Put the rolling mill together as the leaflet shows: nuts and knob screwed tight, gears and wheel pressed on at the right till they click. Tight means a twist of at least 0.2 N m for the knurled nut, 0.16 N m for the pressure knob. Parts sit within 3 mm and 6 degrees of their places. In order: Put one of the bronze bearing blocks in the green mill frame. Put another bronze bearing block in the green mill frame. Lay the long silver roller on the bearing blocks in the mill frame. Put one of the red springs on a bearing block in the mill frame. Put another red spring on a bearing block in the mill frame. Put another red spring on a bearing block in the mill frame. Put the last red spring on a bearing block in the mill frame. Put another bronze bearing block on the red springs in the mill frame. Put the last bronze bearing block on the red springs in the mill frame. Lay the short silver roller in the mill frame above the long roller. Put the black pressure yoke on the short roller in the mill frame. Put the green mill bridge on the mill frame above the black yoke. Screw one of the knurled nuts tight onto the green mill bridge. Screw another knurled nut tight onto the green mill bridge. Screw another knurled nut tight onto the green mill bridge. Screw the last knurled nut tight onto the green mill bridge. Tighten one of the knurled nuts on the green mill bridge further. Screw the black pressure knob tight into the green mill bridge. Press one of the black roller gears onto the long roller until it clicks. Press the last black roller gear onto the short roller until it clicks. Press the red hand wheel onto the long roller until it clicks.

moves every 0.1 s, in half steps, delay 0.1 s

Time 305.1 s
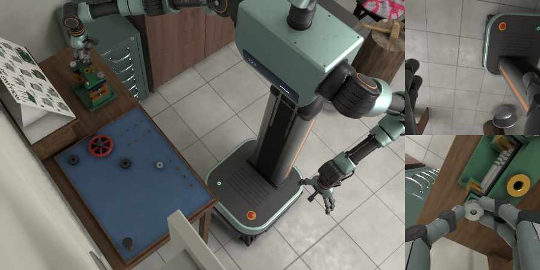C562 R391867530500600500450500414016t500482645i512516645m488516645e469791533 L619903395500600500432500573126t500575645i512426647m488426647e673798430

R504496496500614498500
R504496496500616500500m500495498
R502496496502614500500t500509497i500494498m500494498
R502496496500614500500
R502496496500616500500t500513495i500491497m500491497
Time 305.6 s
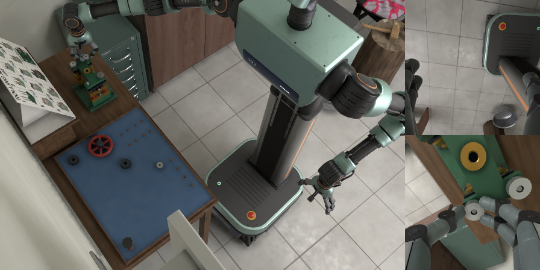C562 R391867529501600500400501491016t500483645i512516645m488516645e469791533 L619902395500600500432500573126t500575645i512426647m488426647e673798430

R500496498500618500500t500521490i500484494m500484494
R498496502500620500500t500523489i500482493m500482493
R500496502502618500500i500481493m500482493
R500496502502616500500t500524488
R502496502502616500500
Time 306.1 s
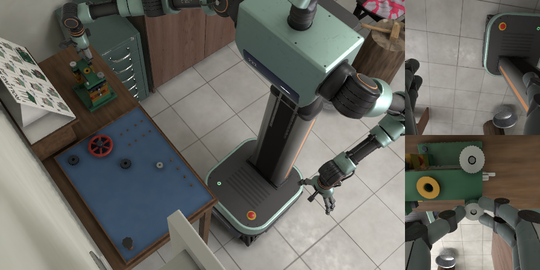C562 R391867529501600500446501584015t500483645i512515645m488515645e468791532 L619903394500600500432500573126t500575645i512426647m488426647e673798430

R504496502500616500500i500483493
R504496502500616500500
R506496503502614500500
R506496501502616500500
R506496501500614500500
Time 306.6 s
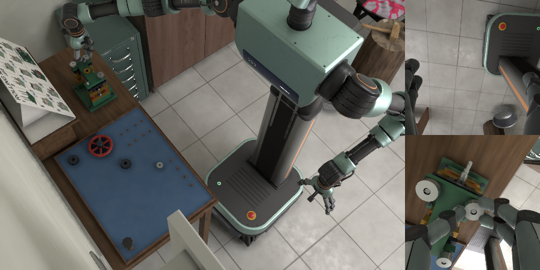C562 R391867529500600500547500588014t500483645i512515646m488515645e468791533 L618902394500600500432500573126t500575645i512426647m488426647e673798430

R508496501500584500500
R508496501500536498500
hold
hold
R508496499500500500500t500522490i500485494m500484494
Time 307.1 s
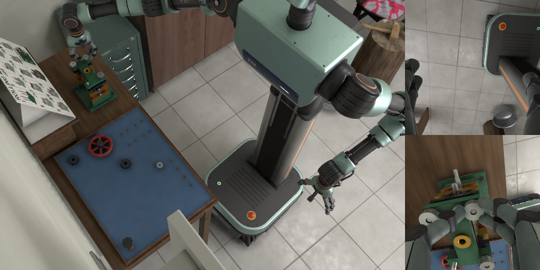C562 R390867529501600500588500548014t500483645i512514646m488515645e468791532 L618902394500600500432500573126t500575645i512426647m488426647e673798430

Rt500510496i500493497m500493497
Rt500499500i500501500m500501500
Rt500498500i500502500m500502500
Rt500498500i500503500m500503500
Rt500498499i500504500m500504500
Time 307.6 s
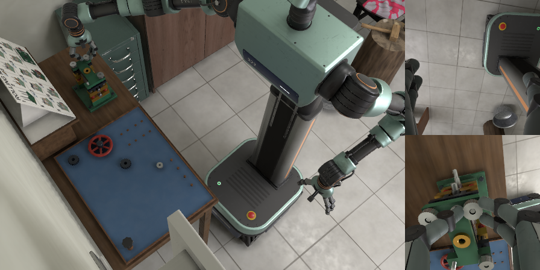C562 R391866529501600500588500547019t500480645i512516646m488516646e469791533 L619903395500600500432500573126t500575645i512426647m488426647e673798430

R504498500
hold
R502498500500498500500
R500496498500468500500
R498496496500426500500
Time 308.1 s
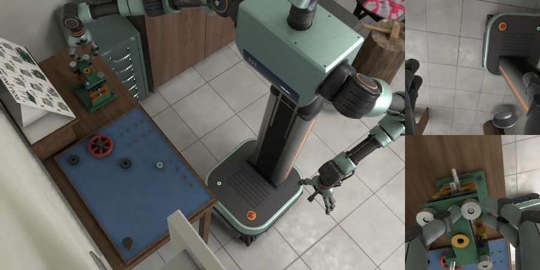C562 R391867529501600500588499548025t500477645i512520646m488520646e469791533 L619903395500600500432500573126t500575645i512426647m488426647e673798430

R498498496500400502500i500501500
R502498496500394502500t500499501i500500501m500500501
R504498498500392500500t500503501i500497501m500497501
R504498500500394500500t500505501
R502498500498426500500t500504500i500495500m500495500
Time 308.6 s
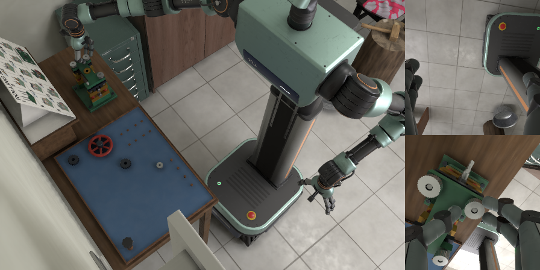C562 R391867529501600500513500599023t500479645i512519647m488519647e468791532 L619903395500600500432500573126t500575645i512426647m488426647e673798430

R502496498500466500500t500505500i500499500m500495500
Rt500502499i500497499m500498499
R502498498500500500500t500512495i500490496m500491496
Rt500520491i500482493m500484493
Rt500524488i500480492m500481492
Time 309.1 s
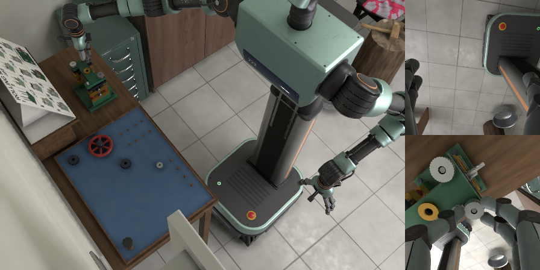C562 R391867529501600500489500599017t500483645i512517647m488516646e468791532 L619903395500600500432500573126t500575645i512426647m488426647e673798430

R502496500500534500500t500524488i500480492m500481492
R502496502500580500500m500481492
R504496504500610500500
R504496504502614500500
R506496503502616500500
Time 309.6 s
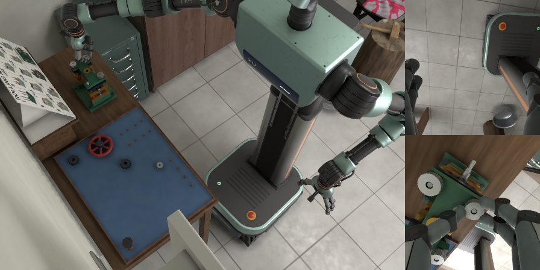C562 R391867529501600499536500593015t500484645i512516646m488515646e468791532 L618903394500600500432500573126t500575645i512426647m488426647e673798430

R504494504502616500500m500486494
R504496504500596500500t500523489m500487495
R506496503500552500500
Rt500522490m500492497
Rt500521490m500495498
